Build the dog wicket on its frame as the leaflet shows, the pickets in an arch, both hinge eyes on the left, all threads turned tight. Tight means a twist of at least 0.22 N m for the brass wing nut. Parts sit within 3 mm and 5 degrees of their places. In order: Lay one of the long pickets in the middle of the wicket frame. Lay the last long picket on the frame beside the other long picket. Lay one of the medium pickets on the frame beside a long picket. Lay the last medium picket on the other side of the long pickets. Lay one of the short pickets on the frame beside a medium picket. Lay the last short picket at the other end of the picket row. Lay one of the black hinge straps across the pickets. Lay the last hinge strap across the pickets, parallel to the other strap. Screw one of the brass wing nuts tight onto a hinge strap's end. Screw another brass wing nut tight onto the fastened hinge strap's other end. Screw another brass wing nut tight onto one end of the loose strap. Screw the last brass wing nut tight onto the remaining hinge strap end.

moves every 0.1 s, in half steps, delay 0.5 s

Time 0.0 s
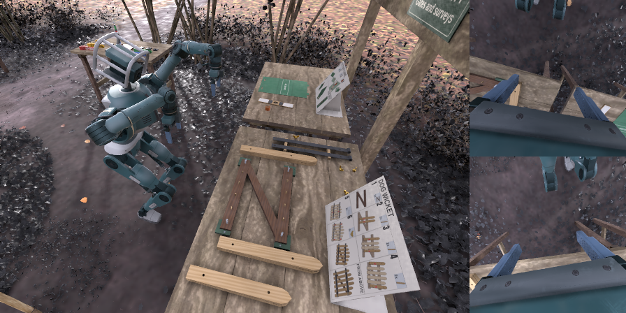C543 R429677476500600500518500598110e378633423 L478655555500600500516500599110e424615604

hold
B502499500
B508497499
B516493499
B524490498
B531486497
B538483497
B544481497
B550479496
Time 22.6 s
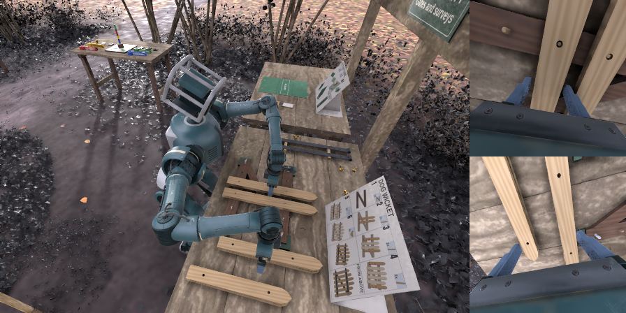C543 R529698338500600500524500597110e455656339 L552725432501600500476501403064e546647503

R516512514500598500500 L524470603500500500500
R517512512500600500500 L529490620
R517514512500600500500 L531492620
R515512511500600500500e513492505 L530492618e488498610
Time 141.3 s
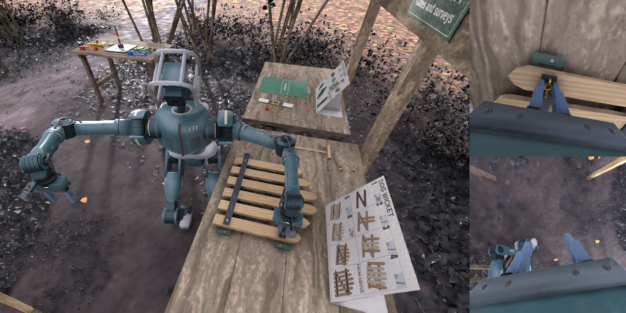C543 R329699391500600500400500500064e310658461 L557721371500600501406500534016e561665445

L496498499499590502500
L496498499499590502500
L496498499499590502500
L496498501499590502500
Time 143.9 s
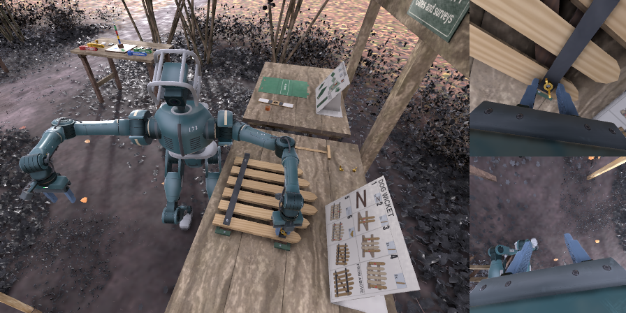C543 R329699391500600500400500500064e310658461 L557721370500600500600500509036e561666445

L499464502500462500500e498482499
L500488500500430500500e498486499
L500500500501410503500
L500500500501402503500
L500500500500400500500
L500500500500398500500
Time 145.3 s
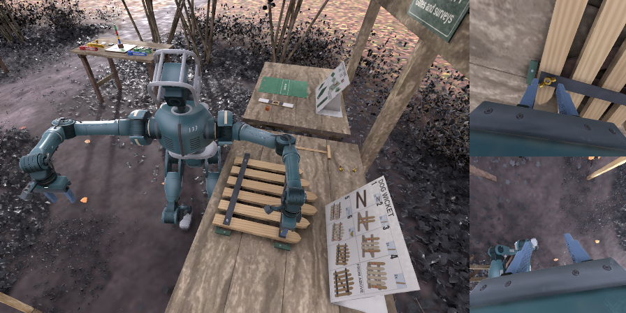C543 R329699391500600500400500500064e310658461 L557714371499600499509501600036e561664446

L500500500500398500500
L502500501500398500500e499492502
L502500501499398502500
L500500500499402502500
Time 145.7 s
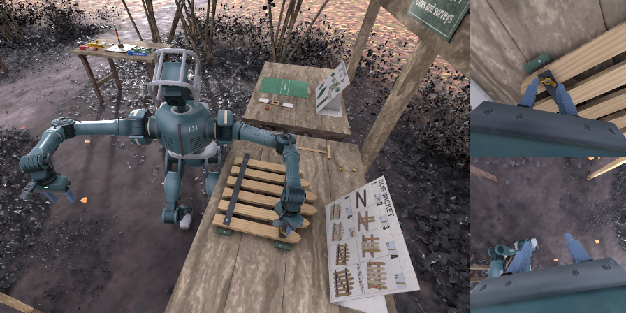C543 R329699391500600500400500500064e310658461 L557714371499600498437501578036e561663446

L500508500502420501500
L500518500502444501500
L500528500500470500500
L500534500500490500464
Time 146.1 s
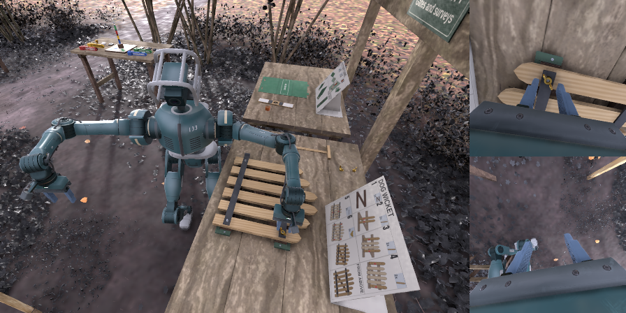C543 R329699391500600500400500500064e310658461 L557715371501600499401501513036e561663446

L500522500
L500508500
hold
hold
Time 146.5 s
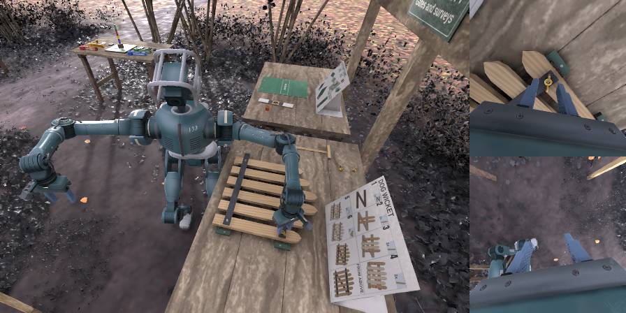C543 R329699391500600500400500500064e310658461 L557716371501600499410500455036e561663446

hold
hold
hold
L501500503500536500500
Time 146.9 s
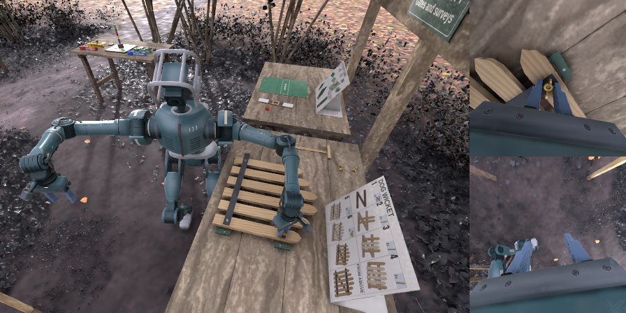C543 R329699391500600500400500500064e310658461 L557721371501600499413500451018e561664446

L501500503501572498500
L502500501501588498500
L502500501501588498500e499494502
L502500501501588498500
L502500501501586498500
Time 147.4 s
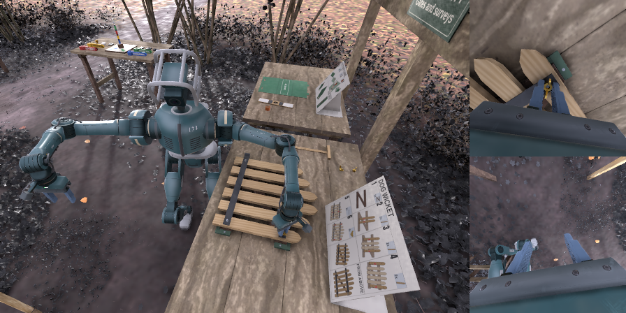C543 R329699391500600500400500500064e310658461 L557721371501600499411500454016e561664446

L502500501501566498500
L500500500500500500500
hold
hold
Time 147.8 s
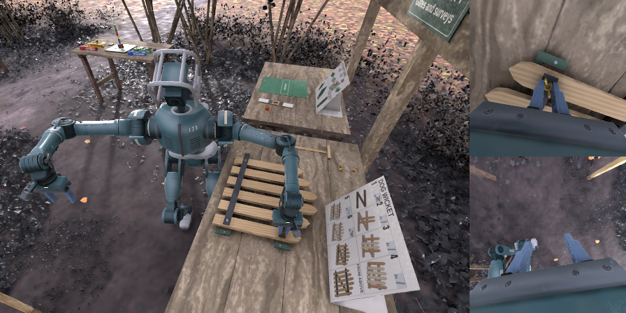C543 R329699391500600500400500500064e310658461 L557721371501600499401501514015e561664446

hold
hold
L500500500500500500521
hold
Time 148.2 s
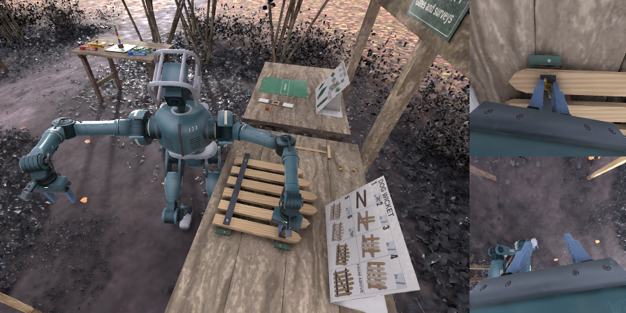C543 R329699391500600500400500500064e310658461 L557721371501600499407501538015e561665446

hold
hold
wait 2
L500474500
L502448505500500500520
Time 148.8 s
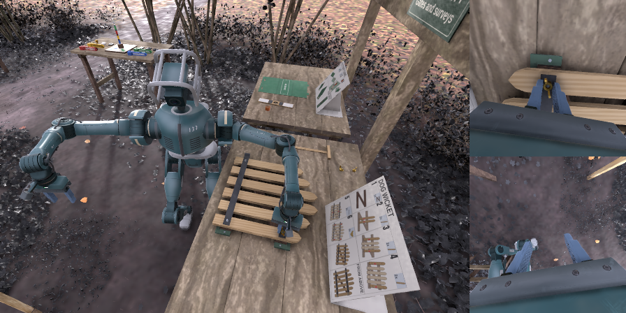C543 R329699391500600500400500500064e310658461 L557721371501600499407501537024e561665446

L517436531503508499500
L536442563505518498500
L551464587508524496500
L558488602510528495500
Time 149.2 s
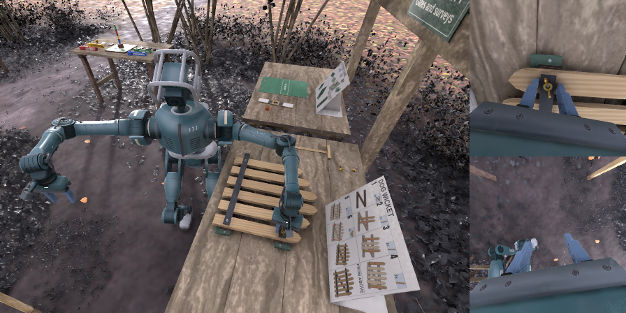C543 R329699391500600500400500500064e310658461 L557721371501600499407501537036e561665446

L563500608510528495500
L562502610510530495500
L562502610509530492500
L564502609509530492500
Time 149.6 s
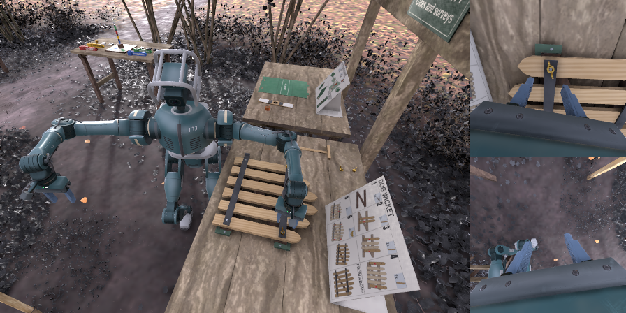C543 R329699391500600500400500500064e310658461 L561709377502600501410501543056e564662451

L564500609509528492500
L563500608509528492500
L563500608510530491500e494544585
L563500608508530490500e490542585
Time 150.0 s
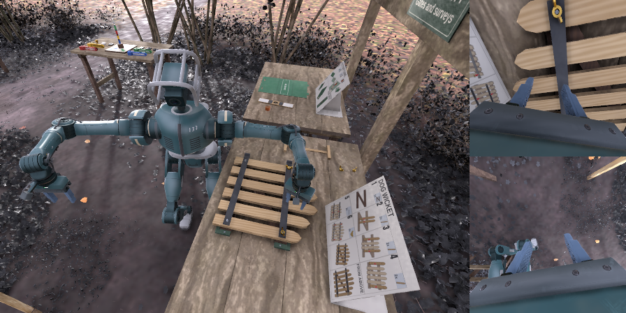C543 R329699391500600500400500500064e310658461 L573708400506600507421501561056e572666470

L563500606507528492500e484530583
L563500606507528492500e479506592
L561502605506530489500e472488596
L561500605506530489500e464470600
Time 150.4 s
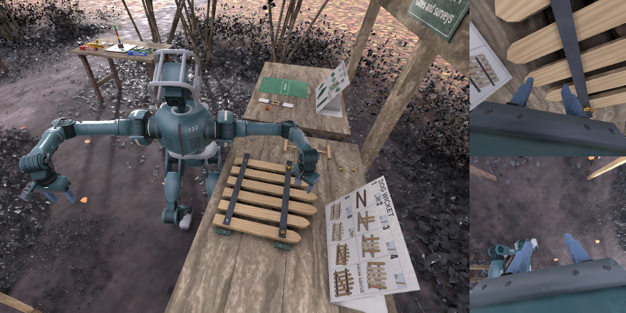C543 R329699391500600500400500500064e310658461 L587708424513599510436501577056e574674490

L564500604503530491500e458448598
L566500603504530489500e451450587
L570496592504528489500
L577498577503524491500
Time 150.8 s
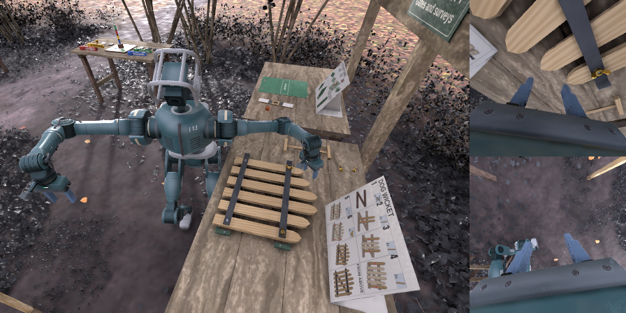C543 R329699391500600500400500500064e310658461 L601708447522597511455500589056e571680509

L584500545502516494500
L586500514501508498500e521498469
L588502490501504498500e535500446
L589502480e540504431
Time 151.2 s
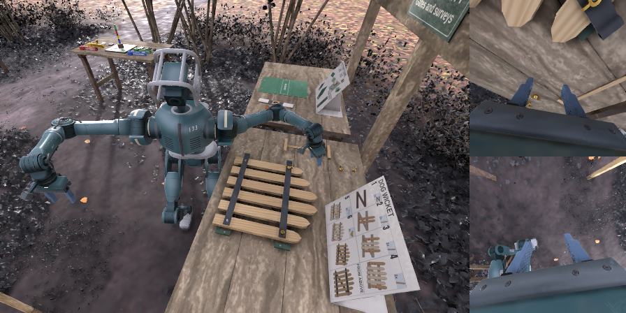C543 R329699391500600500400500500064e310658461 L614708470532595508476500597056e562671530

L589502475
L582510475
L564534480
L543556485
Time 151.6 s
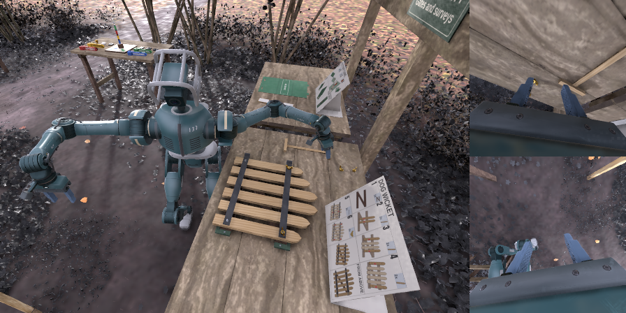C543 R329699391500600500400500500064e310659461 L632707481536593505488500599056e561670531

L520562490500500500500
L504554495
L499530497
L499510497
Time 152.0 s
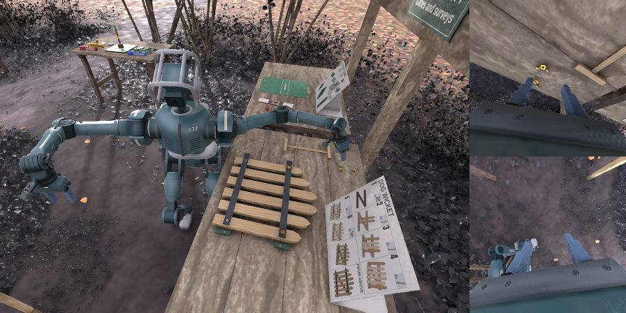C543 R329699391500600500400500500064e310659461 L651708477537593505489500599056e569670515

hold
L500500500
L500504500
L501520498
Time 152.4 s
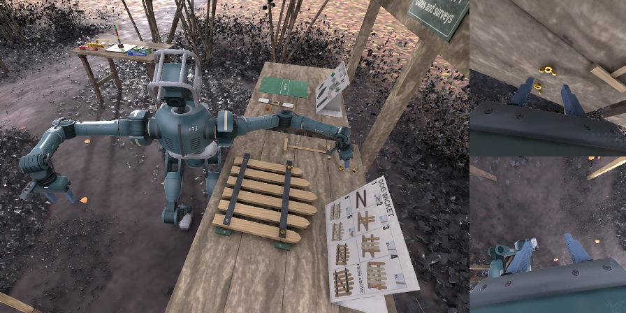C543 R329699391500600500400500500064e310659461 L657720475537593505489499599056e571671509

L502536494
L502540494500498500500
L501534498e501510498
L500518500
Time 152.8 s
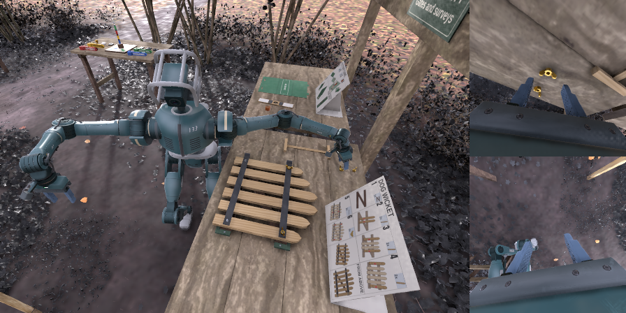C543 R329699391500600500400500500064e310659461 L657721475537593505489499599056e571671509

L500506500
hold
L500500500500500500460
L500500500500500500460
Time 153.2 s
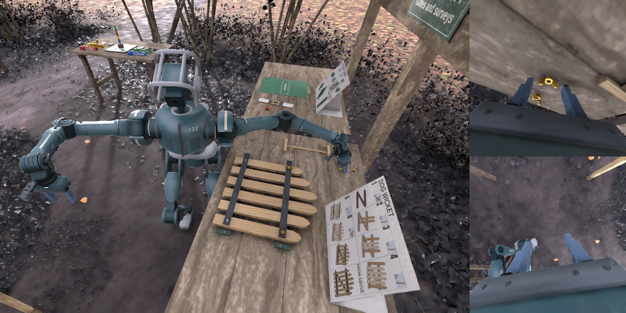C543 R329699391500600500400500500064e310659461 L657728474537593505488499599056e571672508

L500500500500500500460
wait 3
L500500500500500500460
L500500500500500500460
hold
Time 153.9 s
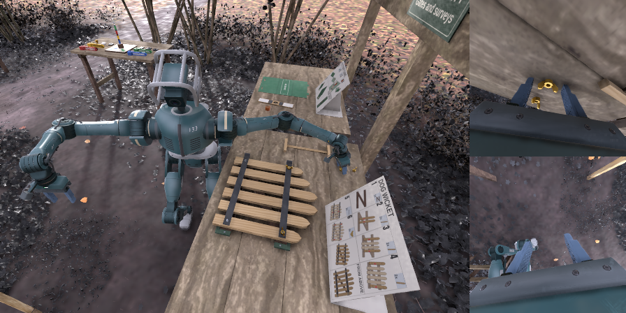C543 R329699391500600500400500500064e310659461 L657730475537593505488499599056e571673508

hold
hold
hold
L500474500
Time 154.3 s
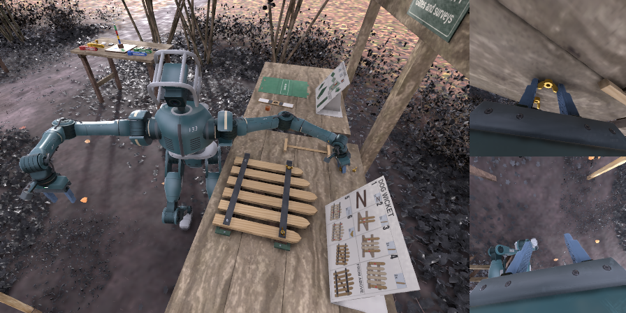C543 R329699391500600500400500500064e310659461 L657730475537593505488499599038e571673508

L500444500
L497416501
L488402504
L454420512e481492550
L414450522e469500585
L393478529500500500500e455502601
L383496526e448504596
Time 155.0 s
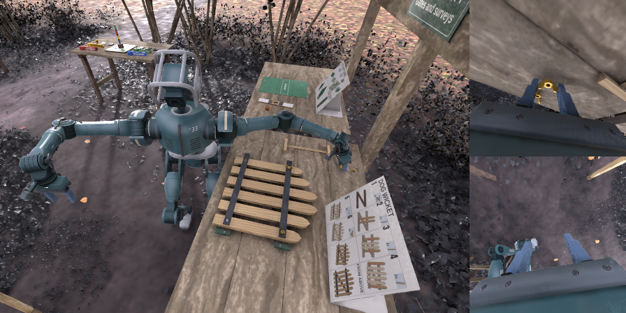C543 R329699391500600500400500500064e310659461 L657724474537593505488500599037e571672508

L380504512499504502500e453504577
L380504493499508502500e459504558
L384504467499512502500e474504533
L392504444501516503500e492508510
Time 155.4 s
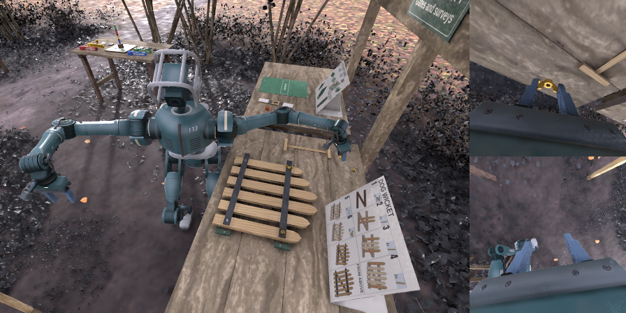C543 R329699391500600500400500500064e310659461 L647708477538592505488500599037e568670518

L399504430501518503500
L401502424499518502500
L402502422499518502500
L402502422499520502500e528502461
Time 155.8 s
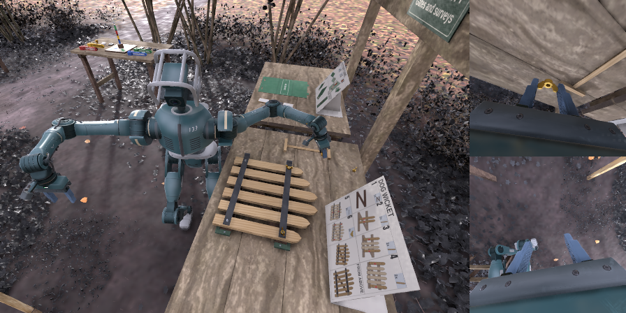C543 R329699391500600500400500500064e310658461 L623707479538592504491500600037e558670536

L402502422499520502500e533506452
L404502423499520502500e537504441
L404502423499520502500
L406500423499520502500
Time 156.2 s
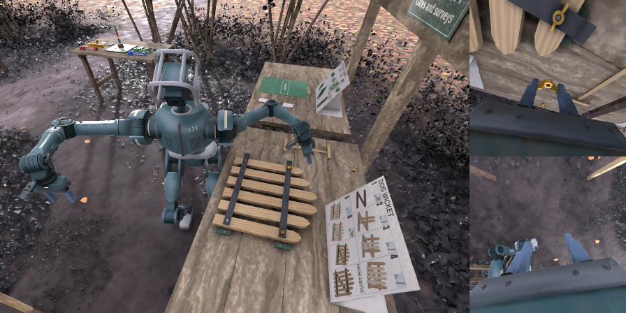C543 R329699391500600500400500500064e310658461 L601707465538592499503499600037e558671536

L406500423500520500500
L406500423500520500500
L405500425500520500500
L405500425499518502500
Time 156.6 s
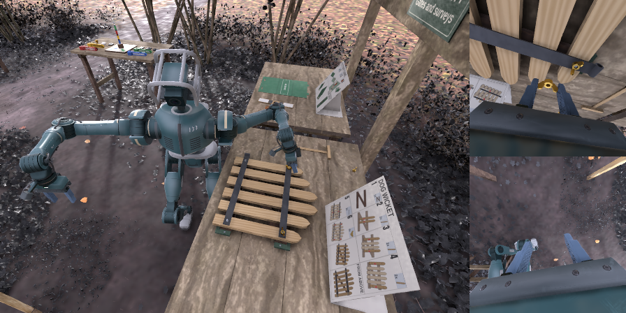C543 R329699391500600500400500500064e310658461 L580707449537593494518500598037e565671525

L404500423499518502500
L404500423500520500500
L406500423500520500500
L405500425500520500500e467504373
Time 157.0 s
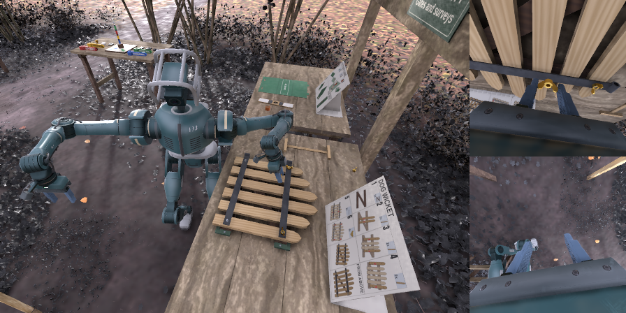C543 R329699391500600500400500500064e310658461 L559707432536592488532500595037e572670504

Re500500500 L403500425500520500500e455488383
L403500425499520502500e447466395
L403500425499520502500e441454406
L407500426498520499500e439448418
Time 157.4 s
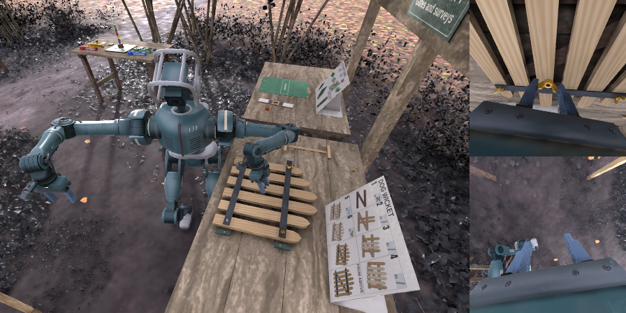C543 R329699391500600500400500500064e310658461 L539707416534593483545499589037e573672475

L417510434498518499500e438470428
L432524445499514502500e449496445
L460540467499508502500e472510469
L487544489
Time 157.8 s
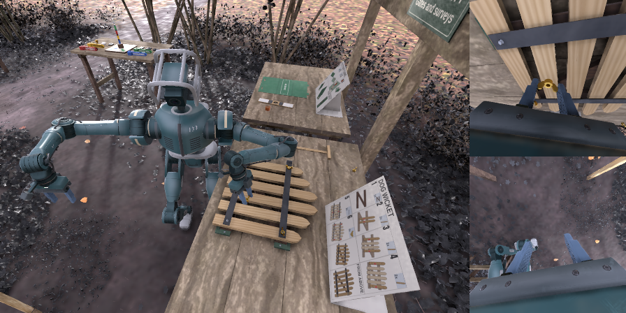C543 R329699391500600500400500500064e310658461 L518707399531593479558499582037e564670449

L498530499499502502500
hold
hold
hold
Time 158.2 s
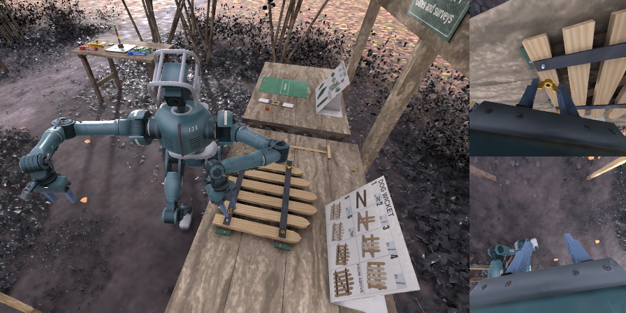C543 R329699391500600500400500500064e310658461 L500709385529593475567499574037e551663433

L502500501500502500500
L504502501500504500500
L504504501502504501500
L502506501
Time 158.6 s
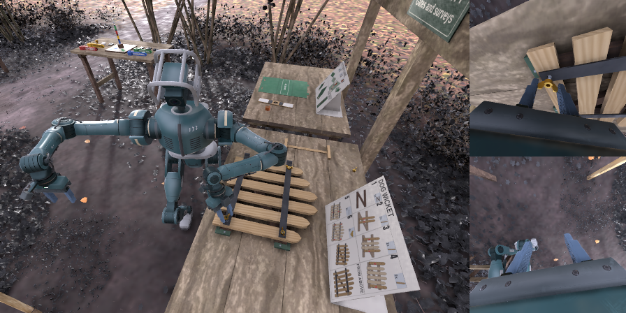C543 R329699391500600500400500500064e310658461 L498716384528593474569500573037e550665432

L500508500
L500508500
L500508500
L500508500
L500506500
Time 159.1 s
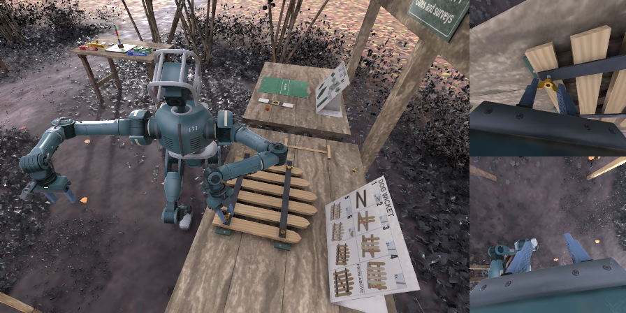C543 R329699391500600500400500500064e310658461 L499716384527593474570500571037e550666432

hold
L500500500
hold
hold
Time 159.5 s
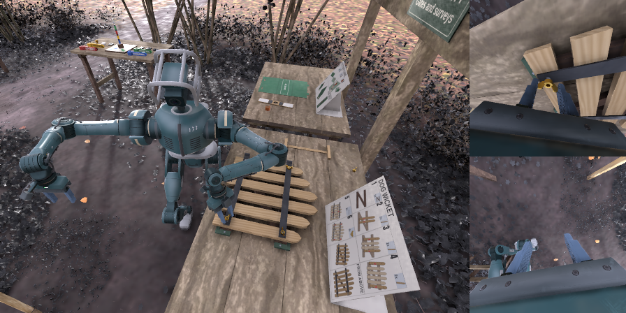C543 R329699391500600500400500500064e310658461 L499718384527593474570499571037e550666432

hold
hold
hold
L502500501500500500519
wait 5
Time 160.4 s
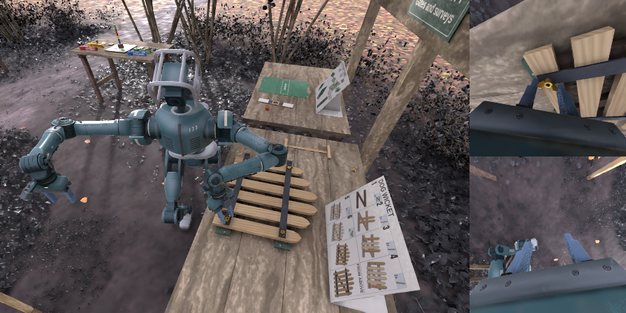C543 R329699391500600500400500500064e310658461 L499718384527593474570499571037e550667432

L498500499503500503500
L498498499518502517500
L499496502530502531500
L499494502536500538500
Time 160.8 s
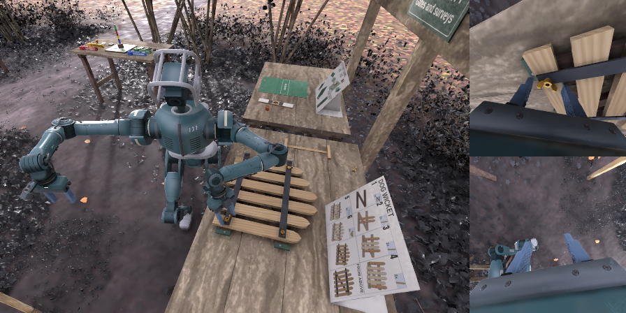C543 R329699391500600500400500500064e310658461 L499718384527593474570499571056e551667433

L503494497531500532500
L522496478518500517500
L529500464506500506480
L503500459
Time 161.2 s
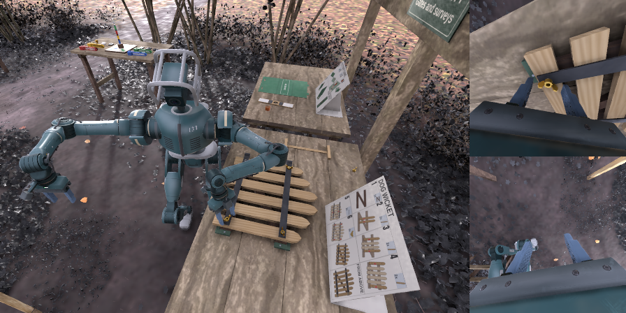C543 R329699391500600500400500500064e310658461 L499718384519597482571499570056e551667433

L474500464
L464500475499500497500
L468500487
L468500500
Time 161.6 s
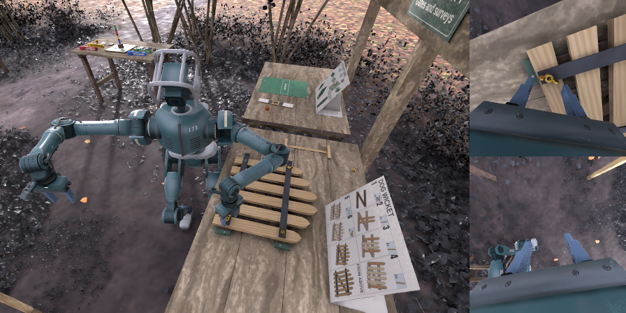C543 R329699391500600500400500500064e310658461 L502717381500600500571499571056e553669435

L465500511
L468500521
L473500529
L480500533
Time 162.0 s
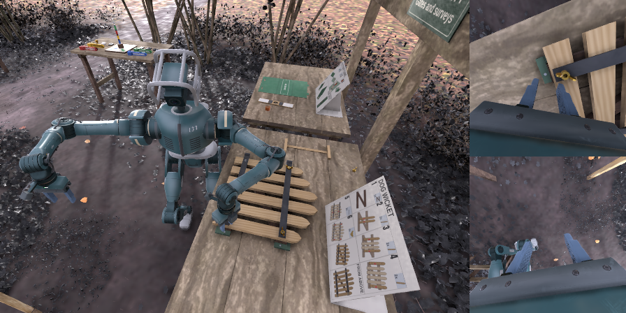C543 R329699391500600500400500500064e310658461 L497717374500600501571499570036e548669430

L492500535
L505502534
L516502529
L523500518
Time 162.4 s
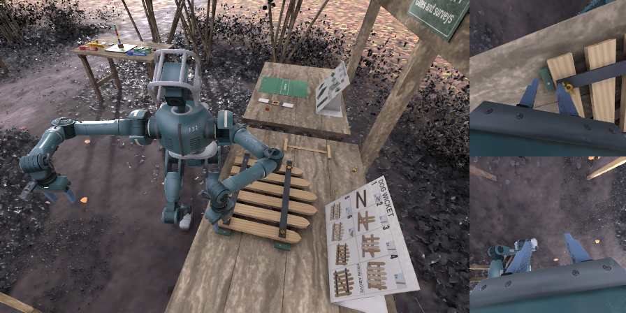C543 R329699391500600500400500500064e310658461 L490717377501600500571499571036e545669427

L531500508
L535500497
L537500485
L532500475
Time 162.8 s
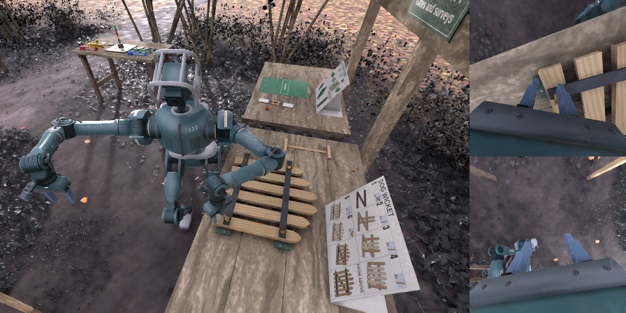C543 R329699391500600500400500500064e310658461 L489717384501600500571500570036e547669429

L526500473
L512500483
hold
hold
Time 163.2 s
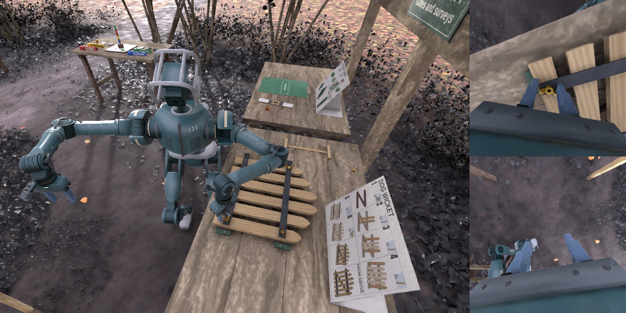C543 R329699391500600500400500500064e310658461 L496717385500600500571500570036e552670433

L500498475498482499500e489490490
L498498455498466499500
L483498458499460502500
L468500476499458502500
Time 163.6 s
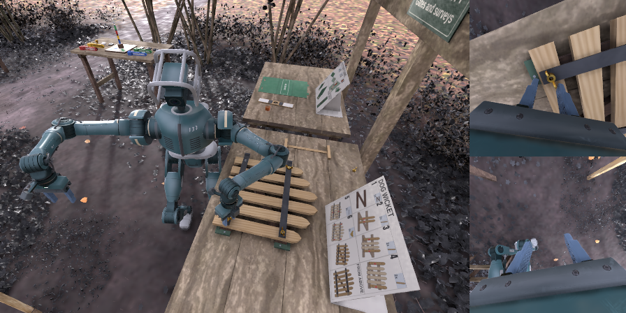C543 R329699391500600500400500500064e310658461 L500717381500600501571499571037e552670434

L458500498498458499500
L458502517500460500500
L469502530500460500500
L490502537500458500500
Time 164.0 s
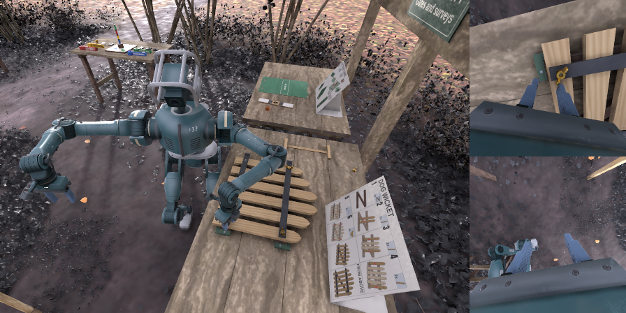C543 R329699391500600500400500500064e310659461 L500717375501600500559499581037e550669432

L517500537500458500500
L538500532499460502500
L555500519500460500500
L563500502502458501500
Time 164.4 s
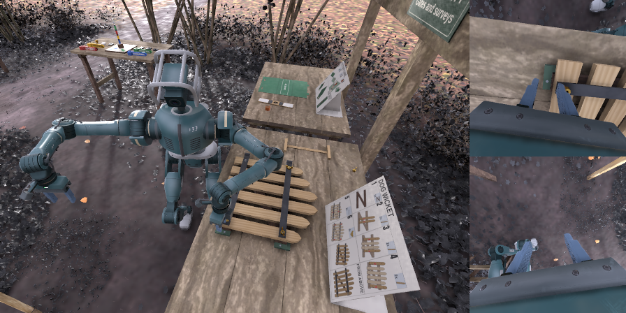C543 R329699391500600500400500500064e310659461 L492717376501600500531500595036e545668428

L558500484502458501500
L539500471500460500500
L512502464500460500500
L489502463500460500500
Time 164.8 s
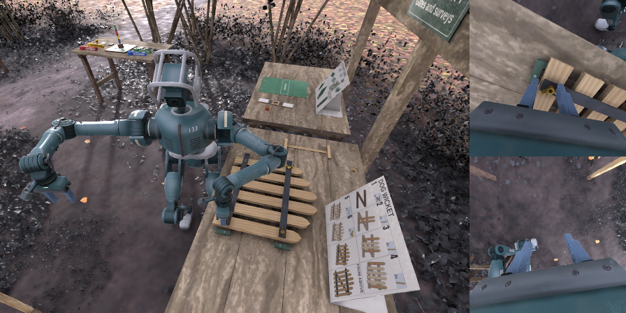C543 R329699391500600500400500500064e310659461 L496717383500600499501501600036e550669432

L470500471500460500500
L457500483498460499500
L458500500498458499500
L469500523500458500500e497494497
